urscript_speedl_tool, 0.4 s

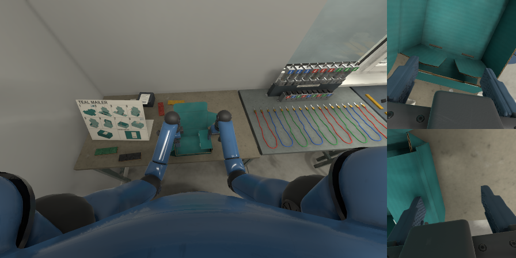R 150 766 416, -5 100 0, 99 5 11, 84. L -104 735 391, 0 100 4, 19 4 -98, 94. Base. Camera 858, 0 85 53, 100 0 0

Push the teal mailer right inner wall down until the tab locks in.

speedl(in_tool([0.000, 0.000, 0.000, 0.00, 0.00, 0.00]), a=5) # right
rq_move(28) # right
speedl(in_tool([-0.032, -0.002, 0.045, -0.09, -0.01, 0.19]), a=5) # left
rq_move(0) # left
set_base([0.000, 0.000, 0.000])
